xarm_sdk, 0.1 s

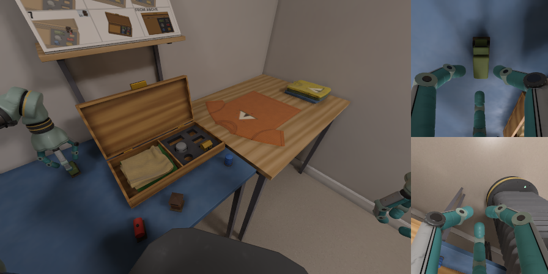R 361 -332 161, 0 0 -100, -87 50 0, 23, tips 0 -20 147, 17 9 146, -17 9 146. L 362 620 63, -7 -2 -100, 100 0 -7, 49, tips 0 33 146, 28 -16 146, -28 -16 146. Base. Head 15 40. Camera 106 23 526, 74 20 -64, 26 -97 0
right.set_servo_cartesian([361.1, -332.4, 160.8, 179.9, 0.2, -119.8])
right.set_gripper_position(136)
right.move_thumb(0.0, -19.6, 146.6)
right.move_index(16.7, 9.3, 146.2)
right.move_middle(-16.9, 9.4, 146.2)
left.set_servo_cartesian([362.4, 619.9, 62.7, -176.2, 0.9, 90.3])
left.set_gripper_position(295)
left.move_thumb(0.0, 32.7, 146.4)
left.move_index(28.5, -16.3, 146.2)
left.move_middle(-28.1, -16.0, 146.4)
base.move(0.0, 0.0, 0.0)
head.move(14.9, 39.9)

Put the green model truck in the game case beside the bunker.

right.set_servo_cartesian([360.9, -332.1, 161.0, 179.9, 0.3, -119.8])
right.set_gripper_position(137)
right.move_thumb(0.0, -19.5, 146.6)
right.move_index(16.8, 9.5, 146.2)
right.move_middle(-17.5, 10.0, 146.0)
left.set_servo_cartesian([363.2, 619.5, 44.9, -176.2, 1.0, 90.8])
left.set_gripper_position(289)
left.move_thumb(0.0, 30.8, 146.4)
left.move_index(27.6, -15.7, 146.1)
left.move_middle(-26.7, -15.0, 146.4)
